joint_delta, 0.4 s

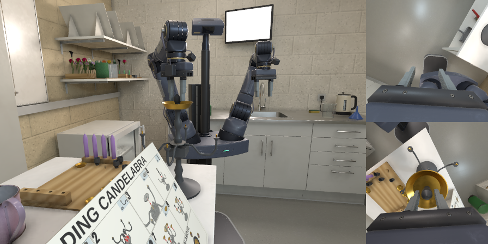R joints 1 25 13 54 -26 104 -127, 507 -281 1261, 0 0 -100, 74 67 0, 38. L joints -20 -11 8 103 -19 91 26, 304 197 1244, 12 0 -99, 0 -100 0, 60. Torso joints 573. Base. Camera 1269 -424 1330, -96 21 -20, 21 98 -1

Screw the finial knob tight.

R525500544505482500228500 B500500500
